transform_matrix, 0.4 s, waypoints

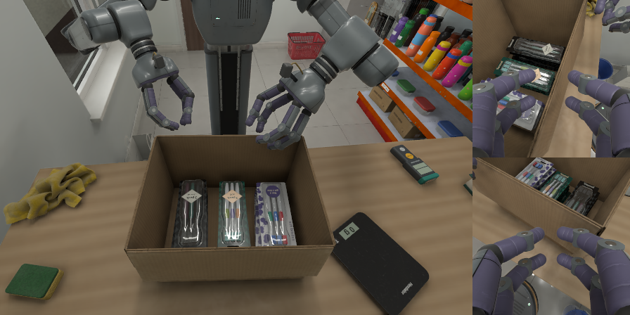R 555 -192 229, 57 34 -75, 52 -86 0, 17, tips 22 -18 176, 22 18 176, -22 18 176, -22 -18 176. L 637 20 252, 20 -67 -72, -97 -24 -5, 45, tips 22 32 176, 22 -32 176, -22 -34 175, -22 32 176. Camera 1046 -97 657, -63 8 -77, 11 99 2
right matrix: 0.640 0.517 0.569 0.555 0.387 -0.856 0.343 -0.192 0.664 0.001 -0.748 0.229; gripper: 0.017; thumb: 0.022 -0.018 0.176; index: 0.022 0.018 0.176; middle: -0.022 0.018 0.176; ring: -0.022 -0.018 0.176
left matrix: 0.140 -0.969 0.204 0.637 -0.705 -0.242 -0.667 0.020 0.695 -0.050 -0.717 0.252; gripper: 0.045; thumb: 0.022 0.032 0.176; index: 0.022 -0.032 0.176; middle: -0.022 -0.034 0.175; ring: -0.022 0.032 0.176

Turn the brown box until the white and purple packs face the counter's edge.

right matrix: 0.639 0.516 0.570 0.568 0.387 -0.857 0.341 -0.193 0.664 0.003 -0.747 0.189; gripper: 0.016; index: 0.022 0.017 0.176; middle: -0.022 0.017 0.175; ring: -0.022 -0.017 0.175
left matrix: 0.146 -0.968 0.203 0.636 -0.704 -0.246 -0.666 0.020 0.695 -0.046 -0.718 0.211; gripper: 0.032; thumb: 0.022 0.026 0.176; index: 0.022 -0.024 0.176; middle: -0.022 -0.027 0.175; ring: -0.022 0.024 0.176
